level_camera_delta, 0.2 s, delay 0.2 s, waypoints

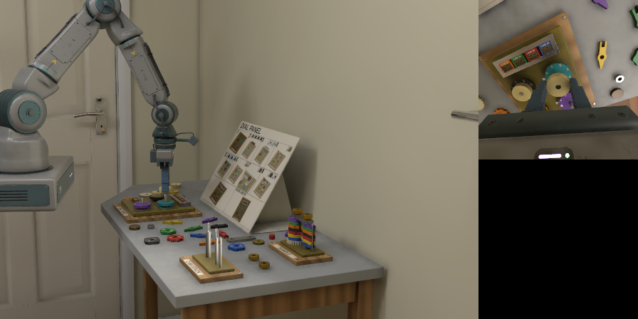R -219 424 1884, 0 100 0, 7 0 -100, 38. Base. Camera 513, 0 18 98, 100 -1 0

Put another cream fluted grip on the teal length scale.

R499508499500500500462 B500500500
